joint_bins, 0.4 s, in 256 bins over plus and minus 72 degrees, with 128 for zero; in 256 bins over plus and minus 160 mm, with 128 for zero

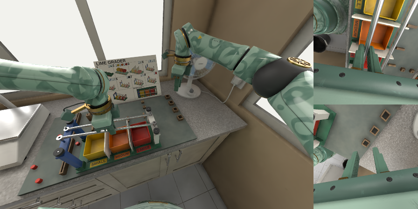R joints 100 11 -86 59 -129 120 120, 571 -81 234, 0 0 -100, 92 -38 0, 31. L joints 116 48 -111 131 127 -93 35, 343 185 181, -1 1 -100, 95 31 -1, 9. Torso joints 403. Base. Camera 127 4 534, 72 3 -70, 4 -100 0

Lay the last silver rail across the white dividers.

128 128 128 128 128 128 128 72 124 128 127 128 122 130 128 0 128 128 128 128
